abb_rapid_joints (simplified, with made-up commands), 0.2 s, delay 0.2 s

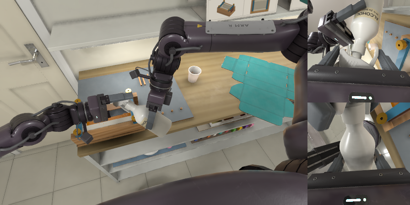R joints 101 42 -103 110 -72 31 -81, 380 -85 195, -34 31 -89, 80 -40 -45, 67. L joints 62 59 -88 115 -7 25 139, 440 -18 234, 10 -98 -16, 18 18 -97, 93. Torso joints 813. Base. Head -16 54. Camera 127 -20 654, 56 -16 -81, -28 -96 0
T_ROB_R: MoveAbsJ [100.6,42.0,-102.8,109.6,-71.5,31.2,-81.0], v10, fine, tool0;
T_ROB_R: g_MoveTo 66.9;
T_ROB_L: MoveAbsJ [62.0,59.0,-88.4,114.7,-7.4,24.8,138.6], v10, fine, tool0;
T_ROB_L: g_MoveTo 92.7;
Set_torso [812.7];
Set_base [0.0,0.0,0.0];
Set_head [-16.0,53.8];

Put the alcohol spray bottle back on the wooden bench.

T_ROB_R: MoveAbsJ [100.6,42.0,-102.8,109.5,-71.6,31.4,-81.0], v10, fine, tool0;
T_ROB_R: g_MoveTo 62.0;
T_ROB_L: MoveAbsJ [61.9,58.9,-88.4,114.6,-7.3,24.8,138.6], v20, fine, tool0;
T_ROB_L: g_MoveTo 58.4;
